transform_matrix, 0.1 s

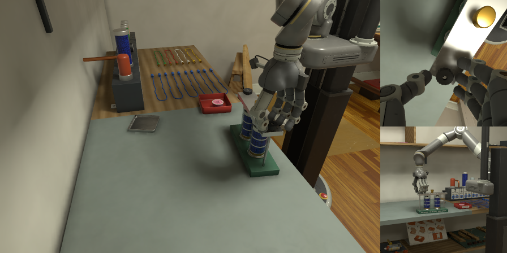R 441 423 189, 0 0 -100, -95 -31 0, 42, tips 0 -34 176, 30 31 178, 0 31 178, -30 31 178. Base. Camera 781 907 548, -19 -81 -56, -97 23 -1
matrix: 0.314 -0.949 0.001 0.441 -0.949 -0.314 -0.001 0.423 0.001 -0.001 -1.000 0.189; gripper: 0.042; thumb: 0.000 -0.034 0.176; index: 0.030 0.031 0.178; middle: 0.000 0.031 0.178; ring: -0.030 0.031 0.178
base: 0.000 0.000 0.000

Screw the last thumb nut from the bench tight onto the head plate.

matrix: 0.306 -0.952 0.001 0.441 -0.952 -0.306 -0.001 0.424 0.001 -0.001 -1.000 0.188; gripper: 0.034; thumb: 0.000 -0.028 0.176; index: 0.030 0.024 0.178; middle: 0.000 0.025 0.178; ring: -0.030 0.025 0.178
